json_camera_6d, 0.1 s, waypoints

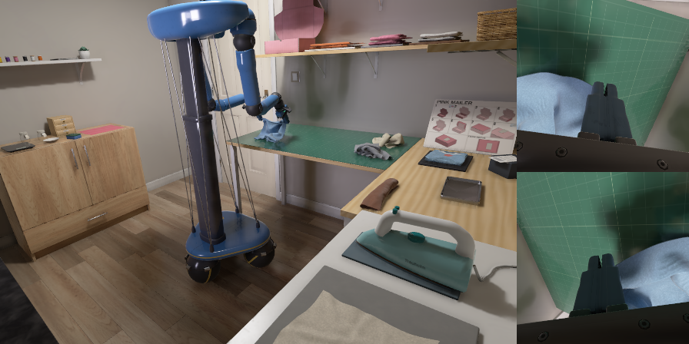R 206 -363 2195, 41 60 68, -50 78 -38, 2. L 18 -410 2350, 41 60 69, 50 -78 38, 2. Base. Camera 1380, -6 -93 -36
{"right": {"position": [0.206, -0.363, 2.195], "rotation": [0.761, 0.186, -0.621, -0.501, 0.777, -0.381], "gripper": 0.002}, "left": {"position": [0.018, -0.410, 2.350], "rotation": [-0.760, -0.190, 0.621, 0.502, -0.779, 0.376], "gripper": 0.002}, "base": [0.000, 0.000, 0.000]}

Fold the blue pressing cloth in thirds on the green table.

{"right": {"position": [0.242, -0.358, 2.242], "rotation": [0.761, 0.185, -0.622, -0.459, 0.831, -0.314], "gripper": 0.003}, "left": {"position": [0.054, -0.405, 2.396], "rotation": [-0.760, -0.190, 0.622, 0.480, -0.809, 0.340], "gripper": 0.000}, "base": [0.000, 0.000, 0.000]}
